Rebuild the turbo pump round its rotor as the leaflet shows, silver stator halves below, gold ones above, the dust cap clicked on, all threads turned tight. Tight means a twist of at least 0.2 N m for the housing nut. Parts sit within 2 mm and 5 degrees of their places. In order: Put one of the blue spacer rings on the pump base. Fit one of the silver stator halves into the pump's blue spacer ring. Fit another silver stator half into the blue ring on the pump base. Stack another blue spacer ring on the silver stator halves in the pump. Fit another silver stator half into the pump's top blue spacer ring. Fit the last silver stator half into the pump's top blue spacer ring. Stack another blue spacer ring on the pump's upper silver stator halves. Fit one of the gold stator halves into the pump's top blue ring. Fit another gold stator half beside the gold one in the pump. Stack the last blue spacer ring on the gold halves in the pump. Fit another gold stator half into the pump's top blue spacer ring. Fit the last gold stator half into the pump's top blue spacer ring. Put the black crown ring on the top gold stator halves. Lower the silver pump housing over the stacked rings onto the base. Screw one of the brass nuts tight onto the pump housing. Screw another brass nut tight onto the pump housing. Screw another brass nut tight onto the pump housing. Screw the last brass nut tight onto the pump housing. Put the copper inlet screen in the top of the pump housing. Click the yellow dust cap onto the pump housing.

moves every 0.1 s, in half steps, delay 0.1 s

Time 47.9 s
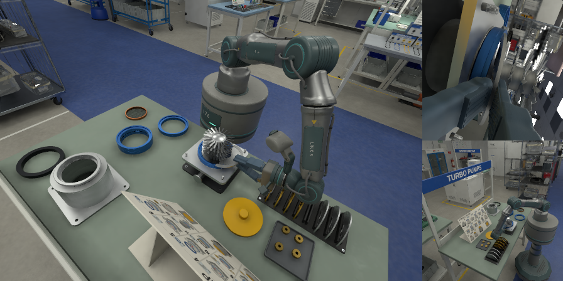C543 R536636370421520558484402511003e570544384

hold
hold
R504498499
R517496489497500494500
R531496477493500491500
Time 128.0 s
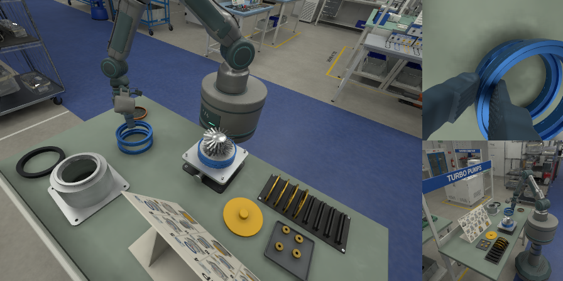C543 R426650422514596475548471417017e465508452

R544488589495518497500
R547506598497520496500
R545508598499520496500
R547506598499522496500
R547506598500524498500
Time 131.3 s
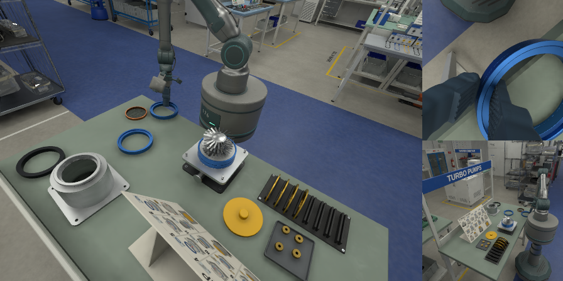C543 R454662484500596471499471404017e468506498

hold
hold
R502498500498500500500
R502492500490500499500
R504488497482500501500
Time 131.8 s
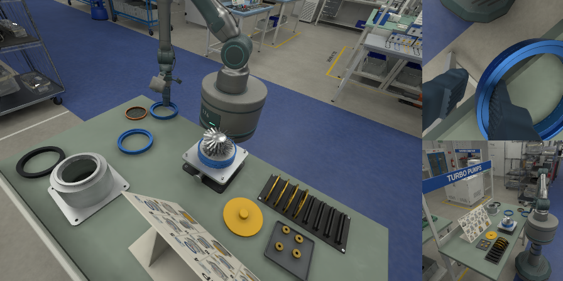C543 R454662484500595469499469405030e468506499

R504488497472500500500
R503490495464500501500
R502490498460500500500
R502490500460500500500
R502490500460500500500
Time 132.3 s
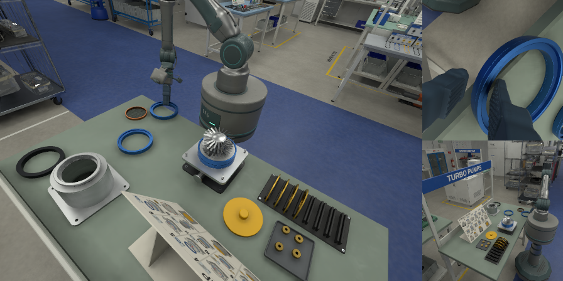C543 R454659483500581442499442419030e468513513

R504492501460500502500
R502490502460500502500
R502490502460500500500
R502492502460500500500
R503494504460500500500
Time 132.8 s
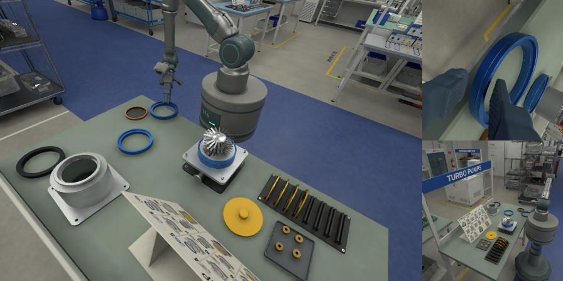C543 R454658484499556417500417444030e466528528

R503494504460500500500
R503494504460502500500
R503494504460502500500
R503494504460500502497
R503496504460500502500
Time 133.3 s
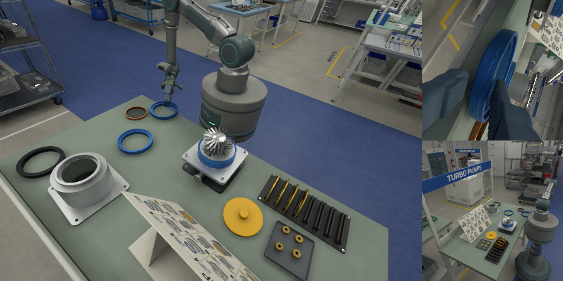C543 R454656485499523403500403477030e465548539

R502498502462500502496
R502500502468500501500
R502500500478500499500
R502500498488502500500
hold
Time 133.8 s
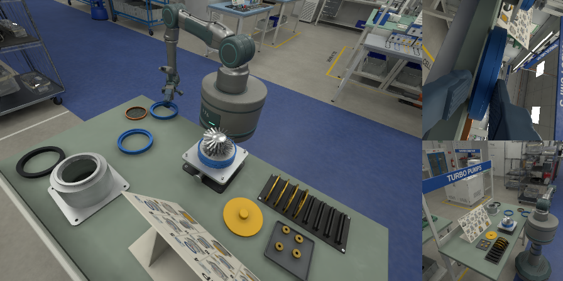C543 R454657485499499400500400501026e463562542

hold
hold
R502498500500500500474
hold
hold
hold
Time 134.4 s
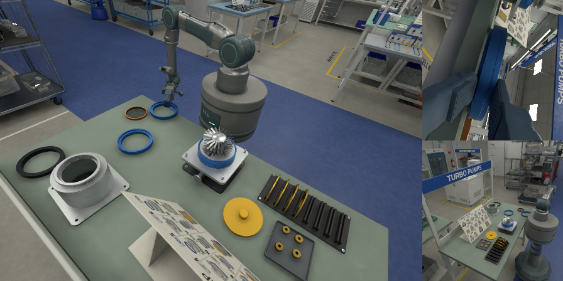C543 R454657485498498400500400502018e463564542

hold
hold
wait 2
R504482499
R504462499
R503434491500498500500
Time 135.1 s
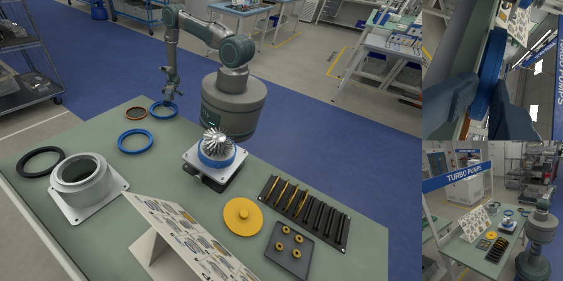C543 R454655485498499400500400501018e463563542

R503416479498496500500
R506404457498492498500
R507402438498490498500
R509404426500486500500
R511408424503484504500
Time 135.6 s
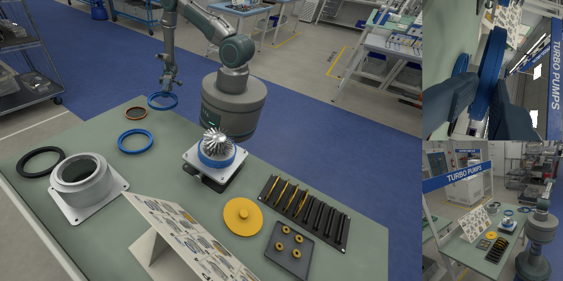C543 R454634475503500400499400500018e463542534

R518414418503482504500
R527422413500482502500
R538434405500480498500
R546446402497478496500
R554458399497474494500
